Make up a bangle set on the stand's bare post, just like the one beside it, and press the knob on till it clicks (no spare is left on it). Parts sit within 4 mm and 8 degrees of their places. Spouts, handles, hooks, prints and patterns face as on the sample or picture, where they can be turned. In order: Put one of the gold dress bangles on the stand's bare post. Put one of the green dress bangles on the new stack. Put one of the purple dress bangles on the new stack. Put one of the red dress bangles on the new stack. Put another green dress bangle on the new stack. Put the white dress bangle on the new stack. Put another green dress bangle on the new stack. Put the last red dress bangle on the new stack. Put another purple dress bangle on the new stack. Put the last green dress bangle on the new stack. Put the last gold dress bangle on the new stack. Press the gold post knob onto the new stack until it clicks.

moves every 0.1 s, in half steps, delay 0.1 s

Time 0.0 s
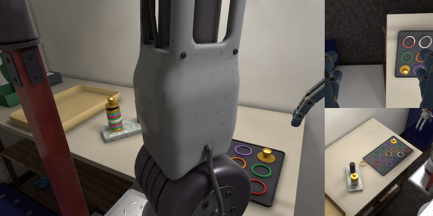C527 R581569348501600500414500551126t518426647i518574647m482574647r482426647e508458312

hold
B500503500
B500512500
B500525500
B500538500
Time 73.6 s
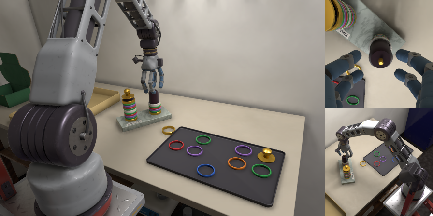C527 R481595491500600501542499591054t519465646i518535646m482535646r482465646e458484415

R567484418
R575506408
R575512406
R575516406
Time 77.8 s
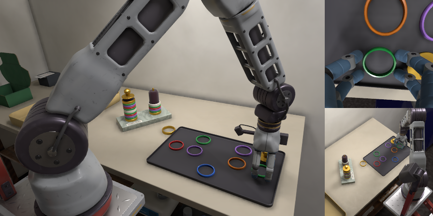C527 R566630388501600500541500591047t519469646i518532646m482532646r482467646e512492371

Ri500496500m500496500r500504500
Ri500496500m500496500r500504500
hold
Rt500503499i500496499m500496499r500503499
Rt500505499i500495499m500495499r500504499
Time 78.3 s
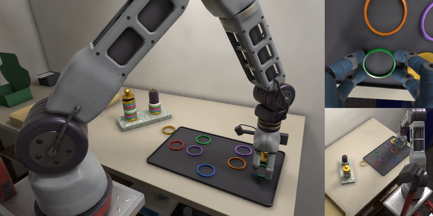C527 R566630388501600500542500591042t519472646i518530646m482530646r482471646e512492371

hold
Rr500503500
Rt500504499
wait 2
R497500499
R498494501
R497476503
R495456509
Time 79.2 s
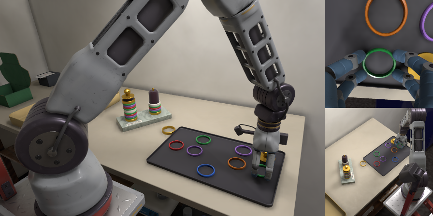C527 R566630388500600500541500591042t519472646i518530646m482530646r482471646e512492371

R482430523
R467416540
R452414560
R442426571
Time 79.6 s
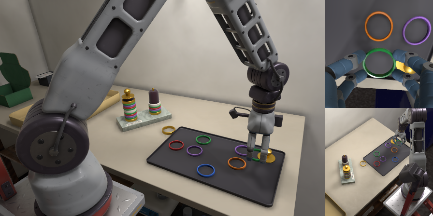C527 R560614395501600500542500591042t519472646i518530646m482530646r482471646e500481372

R437436580
R435444581
R432452584
R429458588
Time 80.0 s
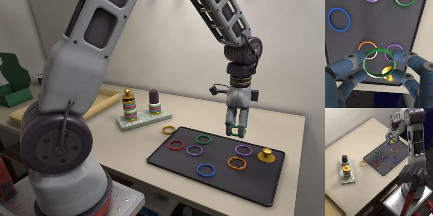C527 R548603409501600500542500591042t519472646i518530646m482530646r482471646e490476375

R428462590
R427466588
R428468590
R428472590
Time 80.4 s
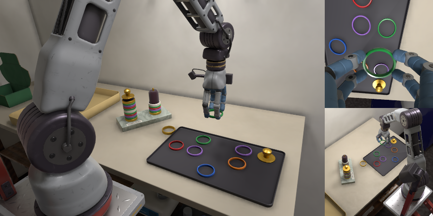C527 R532595429501600500542500591042t519472646i518530646m482530646r482471646e477471382

R427476593
R426478591
R426482591
R426484591
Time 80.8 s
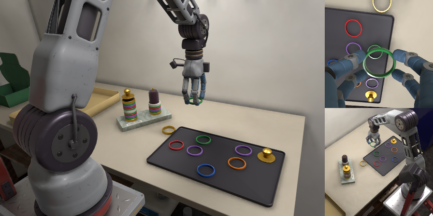C527 R519591445501600500542500591042t519472646i518530646m482530646r482471646e472471386

R425486594
R425488594
R425490594
R425492594
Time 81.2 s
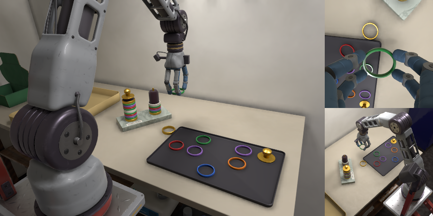C527 R504588463500600500542500591042t519472646i518530646m482530646r482471646e466473394

R425496594
R426498591
R429500588
R436502578
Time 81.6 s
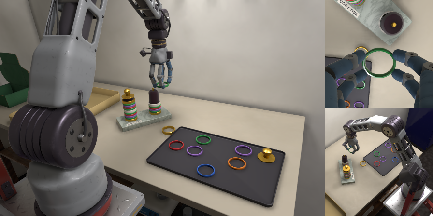C527 R488587482500600500542500591042t519472646i518530646m482530646r482471646e460477404

R454504559
R470502537
R486500517
hold
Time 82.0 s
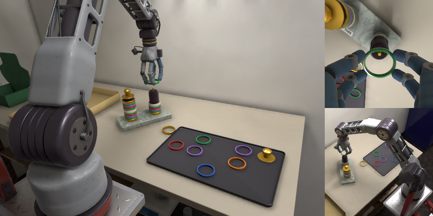C527 R480587493500600500542500591042t519472646i518530646m482530646r482471646e457481412

hold
hold
R500508500
R500518500
R500538500
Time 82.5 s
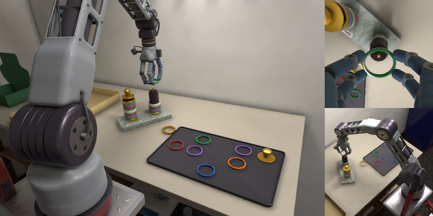C527 R479588493500600500542500591042t519472646i518530646m482530646r482471646e457482413

R499552498
R499570498
R500576500
R500572500
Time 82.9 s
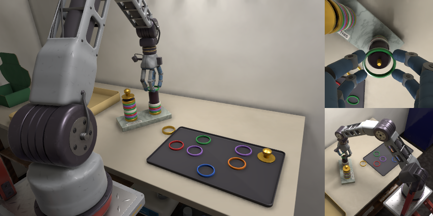C527 R479597493500600500542500591042t519472646i518530646m482530646r482471646e458485416

R500560500
R500540500500502500500
R500526500
R499510498500500500500
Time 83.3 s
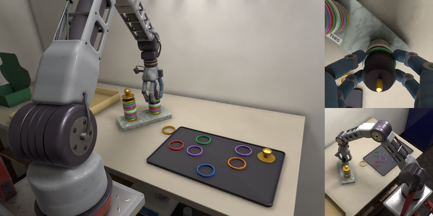C527 R479610493500600500542500591042t519472646i518530646m482530646r482471646e459490421

hold
R500500500
hold
hold
Rt500502500i500498500m500498500r500502500
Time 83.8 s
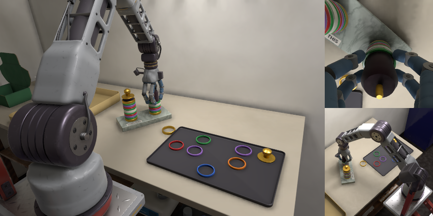C527 R479611493500600500542500591042t519472646i518530646m482530646r482471646e459491421

Rt500499500i500499500m500499500r500501500
Ri500501500m500501500r500499500
Rr500499500
Rt500499500i500502500m500501500r500498500
Rm500502500
